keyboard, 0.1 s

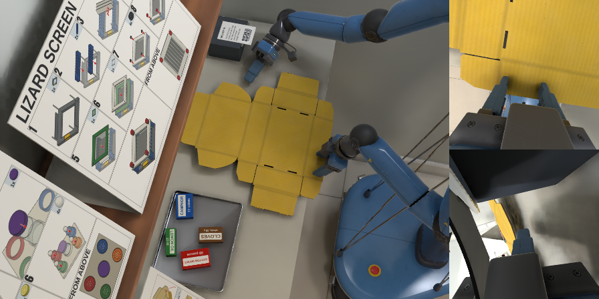R 31 1599 1098, -57 44 -69, 27 90 35, 0. L 238 1612 790, -41 90 10, 23 0 97, 56. Base. Camera 2506, -3 89 46, 100 3 0

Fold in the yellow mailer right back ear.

R> f1
